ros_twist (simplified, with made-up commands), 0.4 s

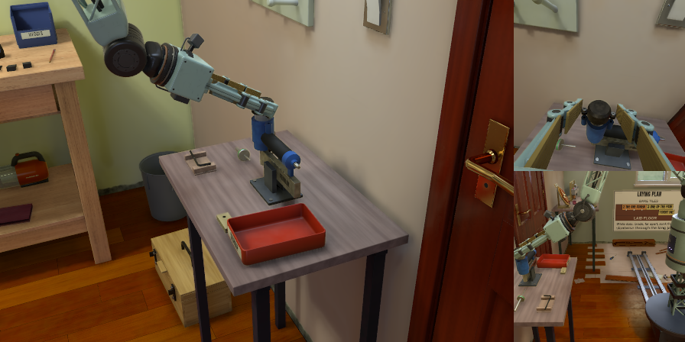R 977 411 209, 87 2 -50, 3 -100 0, 84. Base. Camera 538 -681 672, 32 81 -48, 92 -38 -3

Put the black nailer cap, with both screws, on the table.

twist: {linear: {x: 0.000, y: 0.000, z: 0.008}, angular: {x: 0.00, y: 0.00, z: 0.00}}
gripper: {position: 0.078}
cmd_vel: {linear: {x: 0.000, y: 0.000}, angular: {z: 0.000}}
